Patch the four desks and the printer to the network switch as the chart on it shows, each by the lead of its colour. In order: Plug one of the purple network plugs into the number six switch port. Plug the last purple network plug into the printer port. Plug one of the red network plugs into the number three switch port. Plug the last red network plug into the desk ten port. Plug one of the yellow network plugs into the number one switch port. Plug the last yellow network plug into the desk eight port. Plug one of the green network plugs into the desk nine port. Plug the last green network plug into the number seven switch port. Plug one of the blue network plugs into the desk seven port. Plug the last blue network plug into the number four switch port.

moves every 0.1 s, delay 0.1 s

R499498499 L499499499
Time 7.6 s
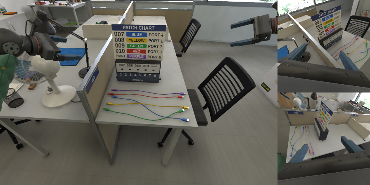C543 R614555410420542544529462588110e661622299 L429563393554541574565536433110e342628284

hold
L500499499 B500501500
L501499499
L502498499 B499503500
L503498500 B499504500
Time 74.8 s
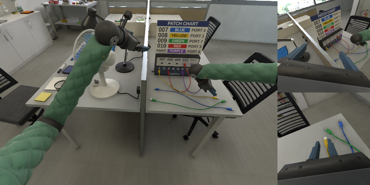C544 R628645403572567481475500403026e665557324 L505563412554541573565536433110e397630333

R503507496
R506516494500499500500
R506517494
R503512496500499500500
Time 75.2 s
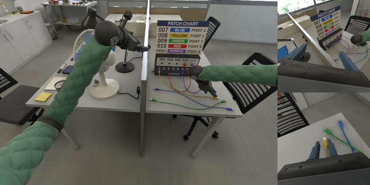C543 R630648401572567481475500403026e665558323 L505563412554541574565536433110e397630333

R501506498
R499503498
R499501499
hold
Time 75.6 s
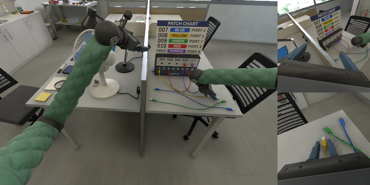C543 R631653401572567482476500403026e665560323 L505563412554541574565536433110e397630333

hold
R499498499500500500474
hold
hold
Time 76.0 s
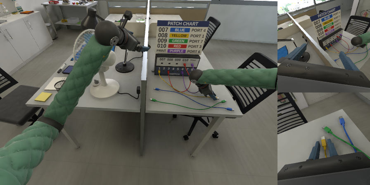C543 R631653401572567482476500403019e665560323 L505563412554541574565536433110e397630333

hold
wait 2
R498485499500499500500
R495472501500497500500
R488459505500492500500
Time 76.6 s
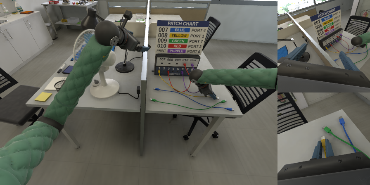C544 R631652400572567482476500403013e666560323 L505563412554542573565536433110e397630333

R481455508500487499500e496480506
R476459511500483499500
R474468512500481500500
R473476513500481500500
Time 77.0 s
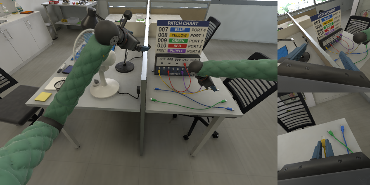C543 R624635404574567495493500400013e666551323 L505562412554541574565536433110e397630333

R473481513500480500500
R474484513500480500500
R474487512500481500500
R473488512501481500500e493492508
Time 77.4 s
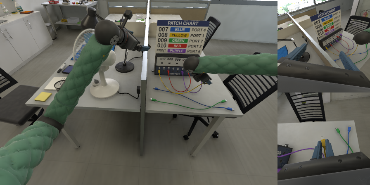C543 R613627410572567516522499402013e665547324 L505562412554541573565536433110e397630333

R473489513501480500500e491492509
R473490513500480500500
R473492512500480500500
R473491514500481500500
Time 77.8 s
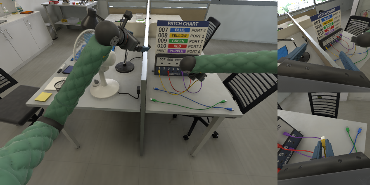C543 R603623416565567535548500412013e663543326 L505563412554542573565536433110e397630333

R473492514500481500500
R473493514500481500500e493496507
R473493514501480501500e495495505
R472494515500480501500
